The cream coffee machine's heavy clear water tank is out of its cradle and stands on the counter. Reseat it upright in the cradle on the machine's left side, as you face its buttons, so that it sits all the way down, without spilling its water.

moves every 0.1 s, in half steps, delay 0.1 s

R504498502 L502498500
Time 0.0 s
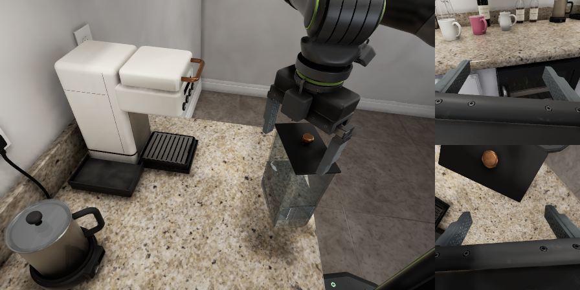C543 R538575329500600500561500421110e549525401 L594617149405507530531513594110e687592189

R504492502 L502492500
R502478502e498486500 L502478500e496482498
R502462504e500468500 L502462502e496464500
R504452504e500458500 L504452502e496454500
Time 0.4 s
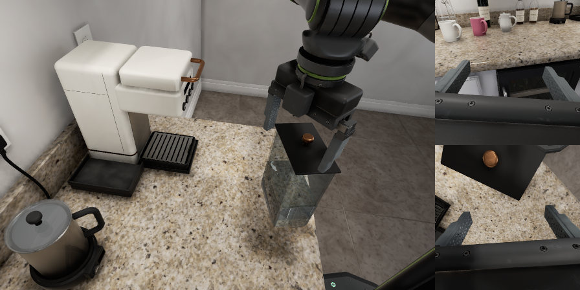C543 R538572329500600500561500421110e549523401 L593613149405507530531513594110e688590189

R504452504e500460500 L504454502e496456500
R504460504e498472498 L502460500e492458497
R502474502e498492498 L502474500e490466499
R502490502
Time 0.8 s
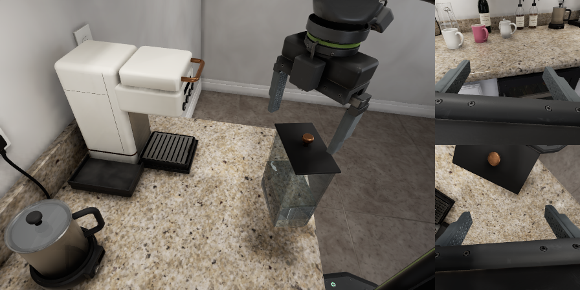C543 R538562329500600500561500421110e549512401 L594604149405507530531513594110e688581189

hold
hold
L502496500
hold
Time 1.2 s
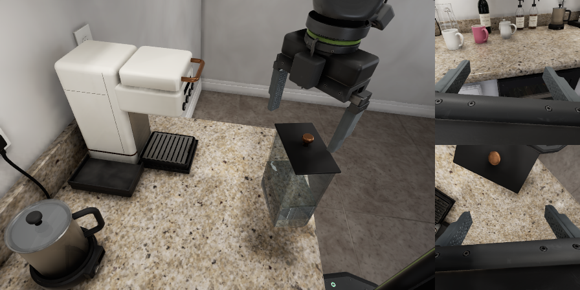C543 R538562329500600500561500421110e549512401 L594604149405507530531513594110e687579189

R503500506498502496500
R504504515500510484500
R503510525499520470500
R502516532497530457500
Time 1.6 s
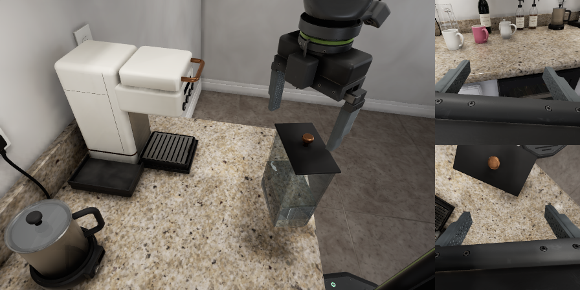C543 R538563330509600499556495418110e550509402 L594604149405507530531513594110e687579189

R504518541495538449500
R505518545496544447500
R505518547495548449500
R507518547495550453500
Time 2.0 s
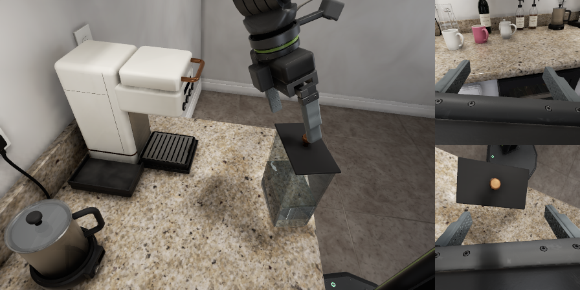C543 R538567339544589488523476406110e554501404 L594604149405507530531513594110e687579189

R507518547497554457500
R507520547496556459500
R509522545496558463500
R509526543496560467500
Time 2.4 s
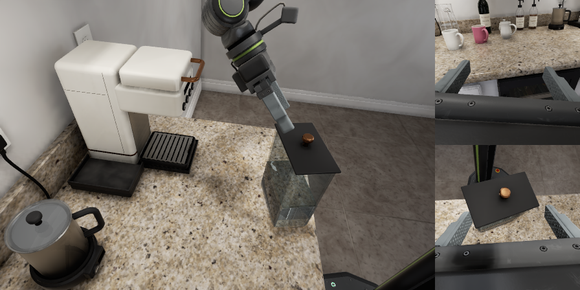C543 R538573349560570462474472408110e557496406 L594604149405507530531513594110e687579189

R512528541493562469500
R516530540491564473500
R518532540490564477500
R520530540490566479500
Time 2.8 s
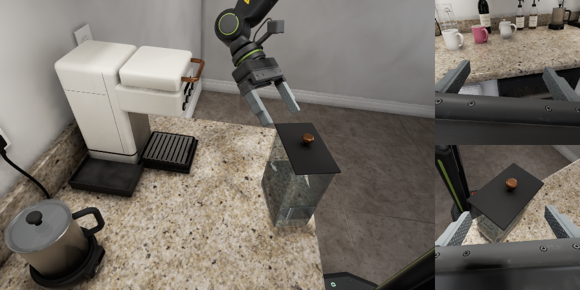C543 R540580358548555431429478433110e560495408 L593604149405507530531513594110e687579189

R522530539490564477500
R524530537493560475500
R523528529497552475500
R518524518500538480500
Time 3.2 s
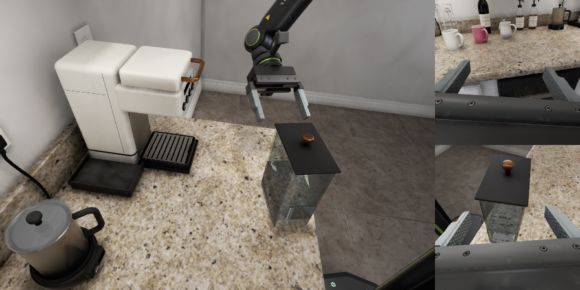C543 R544587367519543412404491475110e573502417 L594603149405507530531513594110e687579189

R511516509502522486500
R506506503501508492500
R504500500500502498500
hold
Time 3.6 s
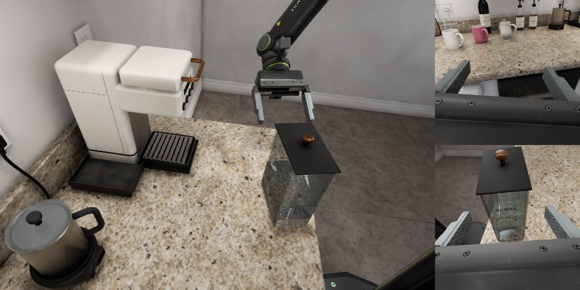C543 R546590368510542410401500490110e580506420 L593604149405507530531513594110e687579189

hold
hold
hold
R504498498
R504496498
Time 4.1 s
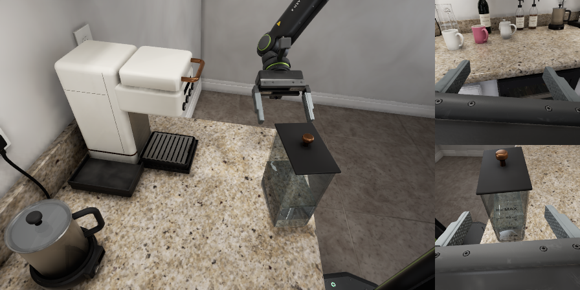C543 R546590369510542410401500489110e580505420 L594604149405507530531513594110e687579189

hold
R504498500
hold
hold
R505504487
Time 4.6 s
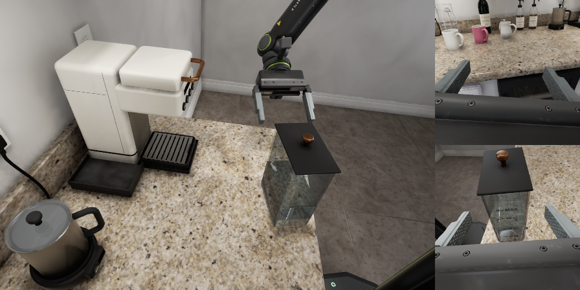C543 R547590368510542410401500489110e580505420 L593604149405507530531513594110e687579189

R508512465
R510518445
R514524429
R512524431
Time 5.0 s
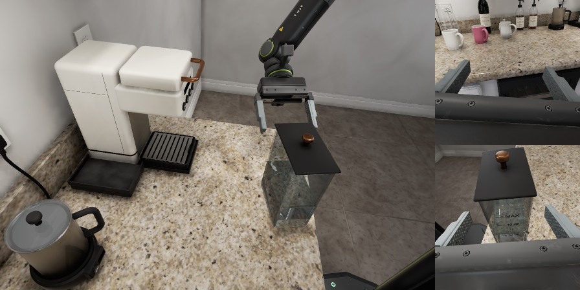C543 R548593361510542410401500489110e582509421 L593604149405507530531513594110e687579189

R510520445500500500490
R509516457
R508512465
R504506478
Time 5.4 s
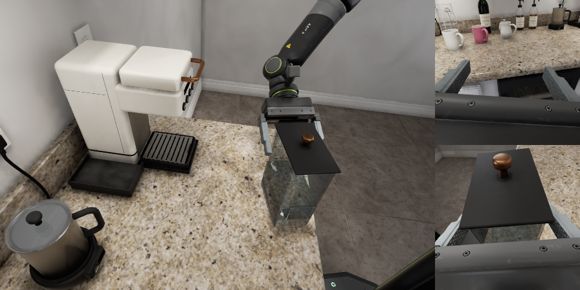C543 R549598348510542410401500489110e588520421 L594604149405507530531513594110e687579189

R503502492
hold
R502498502500500500460
R502498502500500500460
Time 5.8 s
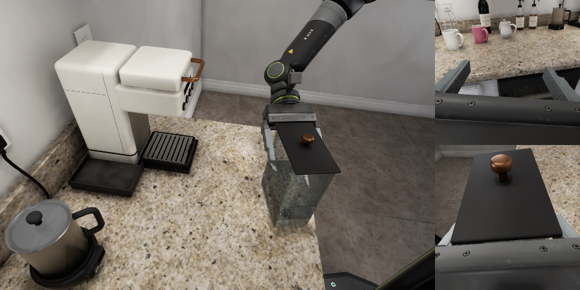C543 R550599345510542410401500489100e589523421 L594604149405507530531513594110e687579189

R504498500500500500460
R504498500500500500490
R504498500500500500490
R504484500500500500490
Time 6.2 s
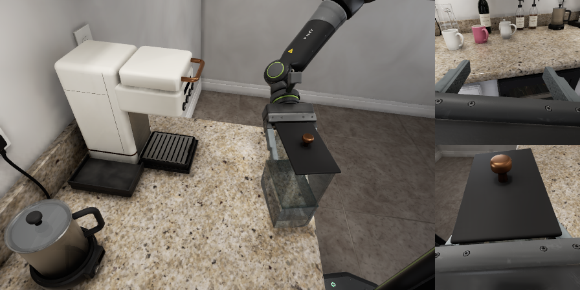C543 R550599345510542410401500489086e589523421 L593604149405507530531513594110e687579189

R504462500
R504448498
R506446499
R506462499
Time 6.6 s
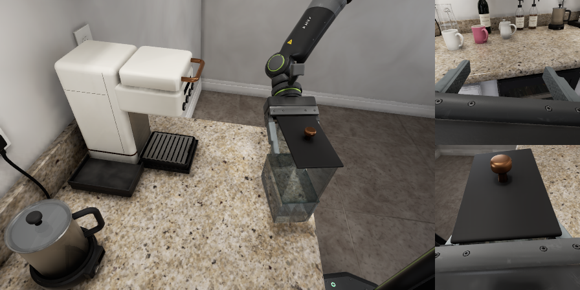C543 R549593346509543410401500490086e583512420 L593603150405507530531513594110e687579189

hold
hold
R504492502
hold
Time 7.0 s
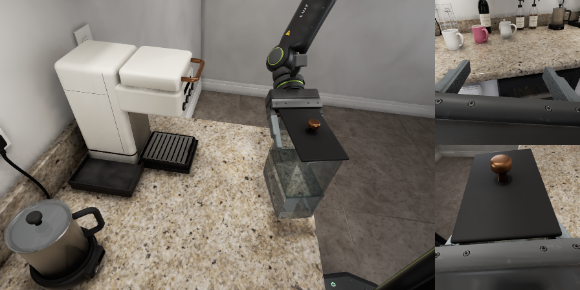C543 R550589346510543410401500489086e577504418 L593604149405507530531513594110e687579189

hold
R492492495496504500500
R477492491496512500500
R459492489496520502500
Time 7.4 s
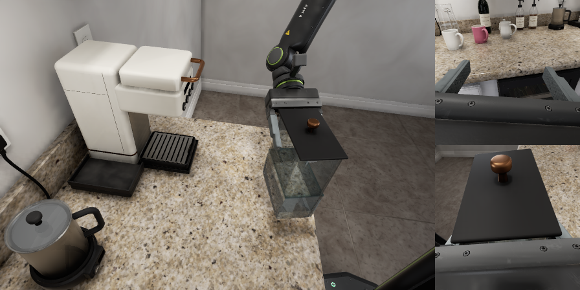C543 R549589346509543410400501490086e577505418 L593604149405507530531513594110e687579189

R447492488496526502500
R437494487496532502500
R431494486496534500500
R427494484496532498500
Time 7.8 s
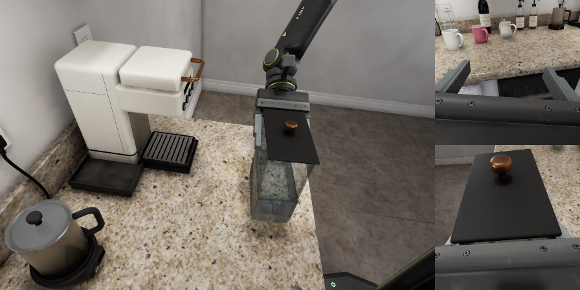C543 R537589343491542410400499510086e578508419 L593604149405507530531513594110e687579189

R427494484498532498500
R427494484498534498500
R429492484498532498500
R433492483498532500500
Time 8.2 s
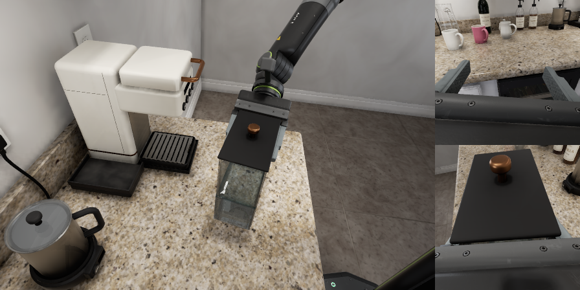C543 R520590340469542415406500535086e579515419 L593604149405507530531513594110e687579189

R439492483498532500500
R443492484498532500500
R445490484500532502500
R445490486500532502500
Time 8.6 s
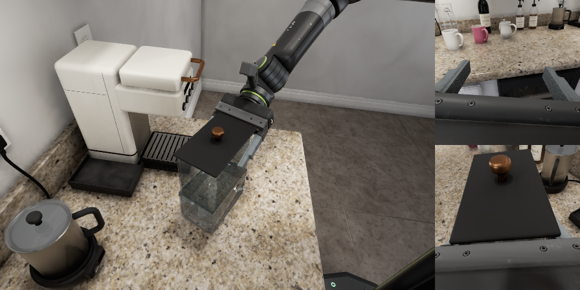C543 R505590336449543425418501557086e578525417 L593604149405507530531513594110e687579189

R447490490500532502500
R446488494500534504500e494564477 Le494500499
R446486498500534504500
R441484502499534506500
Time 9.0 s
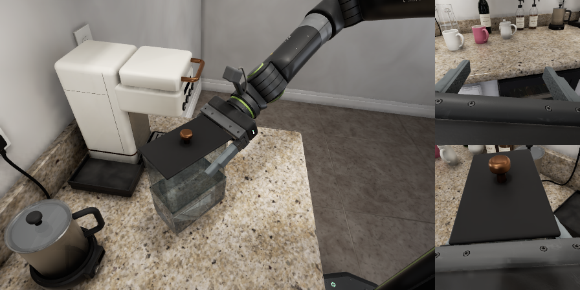C543 R492590334432545442435499576086e579537413 L593603149405507530531514594110e687577189

R439480503499532508500
R441480510499532508500
R442480512499534506500
R442480516501534506500
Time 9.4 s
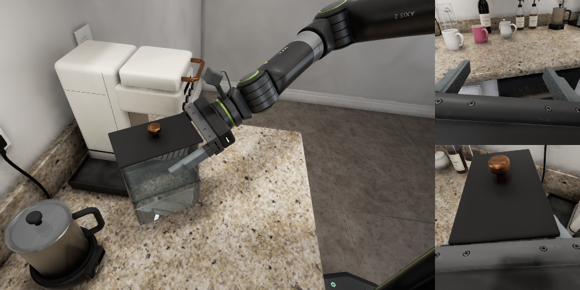C543 R478588336418543462456497590086e575548407 L593604149405507530531513594110e688578189

R442482516501532506500
R442482520502532504500
R441484522502532502500
R437486525504532502500
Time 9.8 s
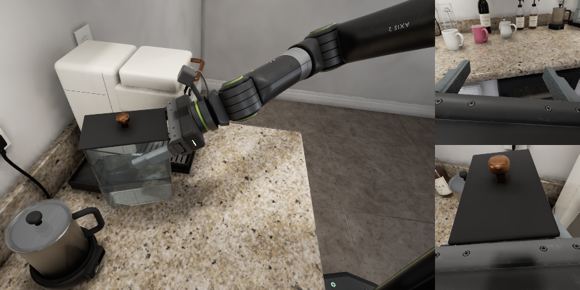C543 R464587340411542485481495598086e568558397 L593604149405507530531513594110e688579189

R432488529504532502500
R430488533504530502500
R432486535504526502500
R446488530502518504500
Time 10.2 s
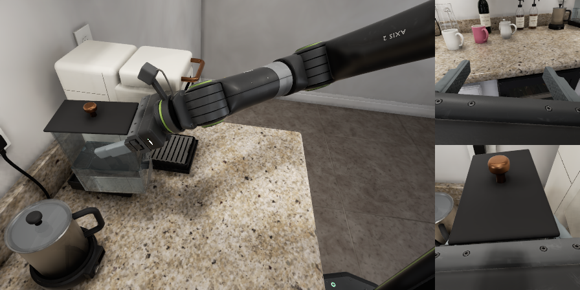C543 R448586347410543508505493600086e559563384 L593604149405507530531513594110e688579189

R463490522502508504500
R485490512
R500486504
R504484498502500504500
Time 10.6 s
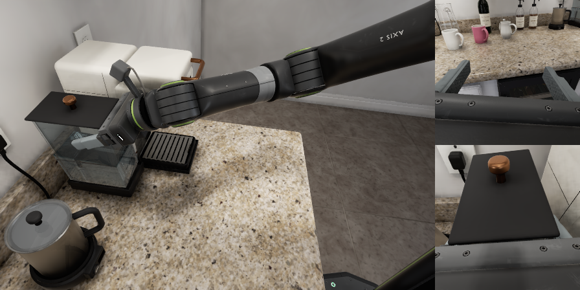C543 R438587352411543516514492599086e553563378 L593604149405507530531513594110e688579189

R504488498504500504500
R504490498504500504500
hold
R506490501502500504500
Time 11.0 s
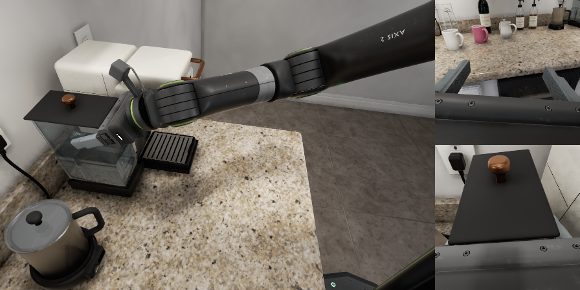C543 R438587352411543517514491599086e553563377 L593604149405507530531513594110e688578189

R508492503
R508494505502500504500
R507496507
R505498507502500504500
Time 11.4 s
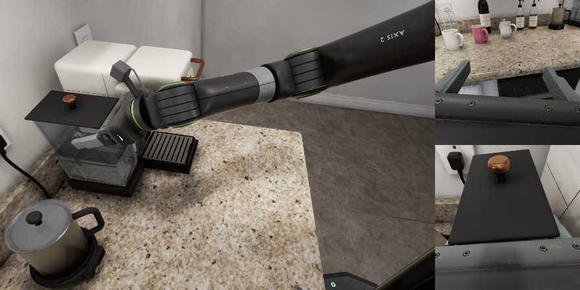C543 R438587352411542517514491599086e553563378 L593604149405507530531513594110e688579189

R506500503502500504500
R506500499
R506500499500500504500
R506500499500500504500
